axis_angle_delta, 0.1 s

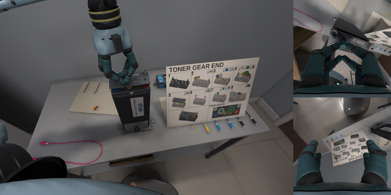R 362 -250 496, 0 0 -100, 0 100 0, 112, tips 19 -66 131, 19 66 131, -19 66 131, -19 -66 131. L 363 154 346, -10 -10 -99, 70 -71 0, 11, tips 18 15 130, 19 -12 131, -19 -6 130, -19 6 130. Base. Camera 124 18 594, 59 15 -79, 25 -97 0

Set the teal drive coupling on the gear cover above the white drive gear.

right position: 0.1 0.0 0.0
left position: 0.0 0.0 -0.7; rotation: 0.11 0.99 -0.14 0.2; gripper: 0.0; thumb: 0.0 -1.0 -0.3; index: 0.0 1.5 -0.7; middle: 0.0 1.3 -0.7; ring: 0.0 -1.3 -0.7
base: 0.0 0.0 0.0
